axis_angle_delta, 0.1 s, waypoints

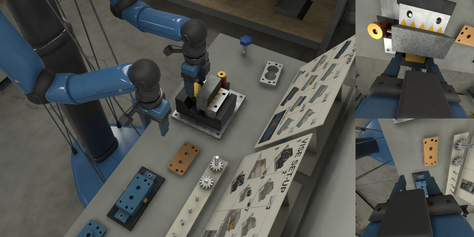R 412 -33 171, 0 0 -100, 99 15 0, 52. L 384 193 126, 0 0 -100, 14 -99 0, 67. Base. Camera 838 -377 973, -40 41 -82, 77 63 -6

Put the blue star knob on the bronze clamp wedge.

right position: 0.0 0.0 0.0; rotation: 0.99 -0.15 0.06 0.4
left position: -1.8 0.1 2.1; rotation: -0.53 -0.68 -0.51 0.2
base: 0.0 -0.1 0.0
